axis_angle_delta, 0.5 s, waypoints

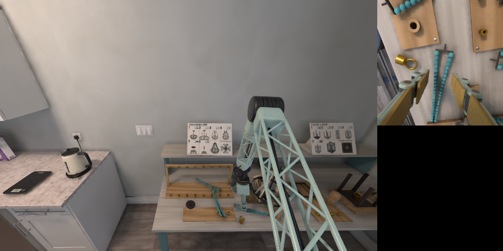R 698 -226 60, -7 -19 -98, 95 -32 -1, 54. Base. Camera 72 209 1026, 91 -1 -42, -1 -100 0

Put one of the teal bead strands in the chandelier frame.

position: -0.1 -0.8 -3.8; rotation: 0.71 -0.35 -0.61 0.8
base: 0.0 0.0 0.0
